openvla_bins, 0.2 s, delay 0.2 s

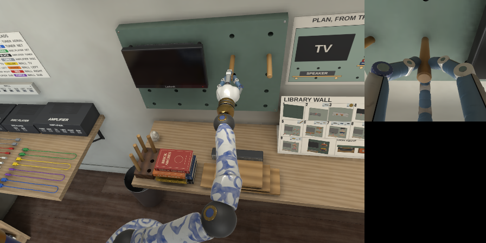R 195 -183 1064, 20 -76 61, -93 -34 -13, 13, tips 0 -16 146, 12 7 146, -13 7 146. Base. Camera 1186, -18 -66 -73

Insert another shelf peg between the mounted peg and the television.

129 125 131 128 128 128 0 128 128 128 128 128 128 128 128 128 128 128 128
